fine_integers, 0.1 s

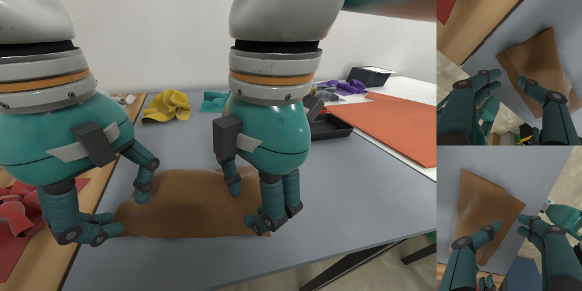R 304 -81 61, -1 0 -100, -93 -36 1, 28, tips 0 -23 146, 12 22 147, -12 22 147. L 327 78 61, -1 0 -100, 71 -71 -1, 27, tips 0 23 145, 12 -21 147, -12 -22 146. Base. Head -12 38. Camera 193 -18 249, 77 -17 -61, -21 -98 0
30372,-8060,6113,25860,-17724,-88,2768,0,-2299,14550,1151,2196,14666,-1152,2161,14674,32715,7754,6053,-28974,-12031,61,2713,0,2254,14514,1152,-2144,14675,-1151,-2193,14634,0,0,0,-2107,6607

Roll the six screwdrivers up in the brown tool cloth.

30136,-8214,5813,27099,-15757,-80,2831,0,-2342,14555,1151,2233,14676,-1152,2178,14675,32778,8048,5753,-29783,-9850,56,2761,0,2284,14523,1151,-2157,14687,-1152,-2179,14644,-7,14,0,-2115,6604
